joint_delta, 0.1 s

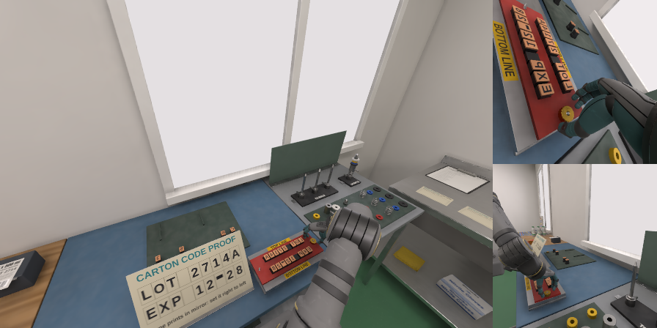R joints 66 49 1 81 42 62 -121, 343 -369 50, 1 0 -100, 85 52 1, 42, tips 12 14 104, 18 73 105, 4 65 105. Torso joints 586. Base. Head -26 31. Camera 20 117 742, 77 -38 -52, -45 -90 0

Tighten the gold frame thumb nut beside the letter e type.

R496457496508492524528498t501501500i500495500m500500500 B500500500
